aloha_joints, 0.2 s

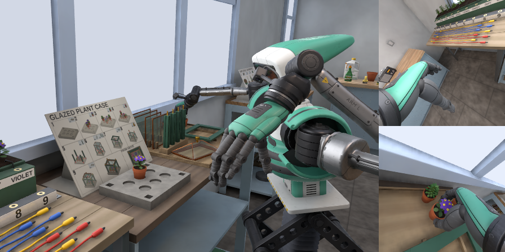R joints 67 98 -68 74 64 -48 59, 416 -774 69, 14 -7 -99, 41 -90 12, 44, tips 15 17 125, 24 75 125, 6 75 125, -10 41 57, -21 40 52. L joints 98 117 -46 122 95 -95 31, 300 484 303, 0 1 -100, -91 -42 0, 96, tips 15 12 123, 21 -106 124, 4 -106 125, -13 -107 122, -28 -104 102. Torso joints 219. Base. Camera 426 1081 550, -4 -96 -26, -100 3 5
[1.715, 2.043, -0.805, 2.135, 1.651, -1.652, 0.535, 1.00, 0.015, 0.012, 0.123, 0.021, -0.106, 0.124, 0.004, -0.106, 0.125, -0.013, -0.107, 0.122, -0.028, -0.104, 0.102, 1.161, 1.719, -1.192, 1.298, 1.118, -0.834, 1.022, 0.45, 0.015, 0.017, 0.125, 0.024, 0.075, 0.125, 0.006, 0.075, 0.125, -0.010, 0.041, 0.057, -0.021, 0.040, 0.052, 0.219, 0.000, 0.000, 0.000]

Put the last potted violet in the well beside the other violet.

[1.716, 2.044, -0.806, 2.135, 1.651, -1.652, 0.535, 1.00, 0.015, 0.012, 0.123, 0.021, -0.106, 0.124, 0.004, -0.106, 0.125, -0.013, -0.107, 0.122, -0.028, -0.104, 0.102, 1.185, 1.769, -1.146, 1.376, 1.162, -0.876, 0.941, 0.30, 0.016, 0.031, 0.122, 0.023, 0.068, 0.124, 0.006, 0.069, 0.124, -0.011, 0.042, 0.056, -0.021, 0.040, 0.052, 0.219, 0.000, 0.000, 0.000]
